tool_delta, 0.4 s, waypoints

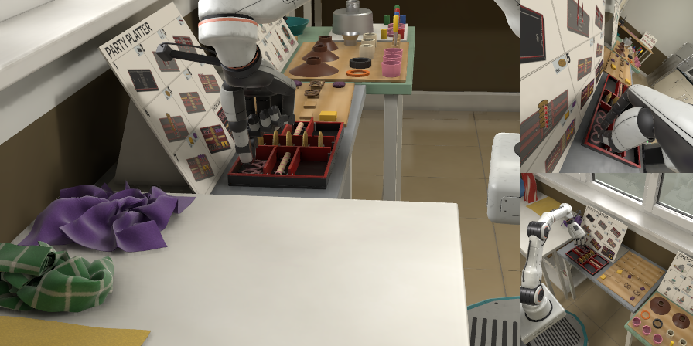R -37 486 1385, 0 100 1, 30 -1 96, 0, tips 21 54 177, 23 79 179, 9 62 106, -14 57 94, -30 56 85. Base. Camera 1266, -1 35 94, 100 4 0

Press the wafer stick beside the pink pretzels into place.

R495503487500500495500t500500500i500500500m500499500r500500500l500500499 B500500500
